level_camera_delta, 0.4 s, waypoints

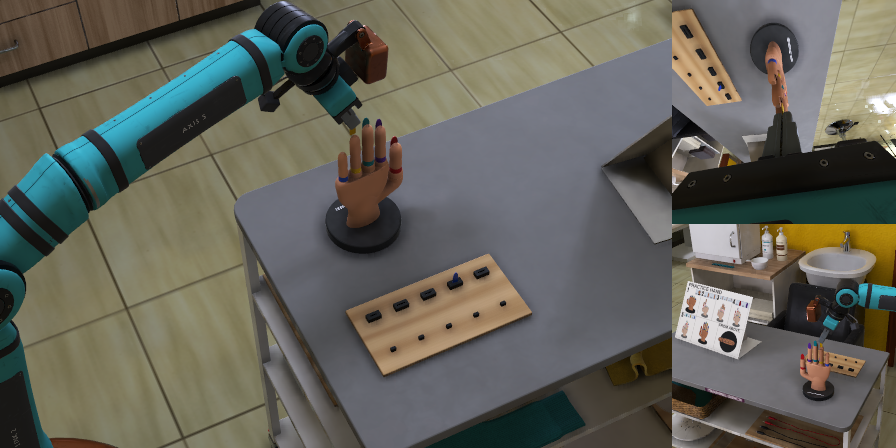R -21 1220 1277, 35 91 21, -52 0 86, 0. Camera 1480, -3 75 66, 100 4 0

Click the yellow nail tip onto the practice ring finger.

R501512498500500499500
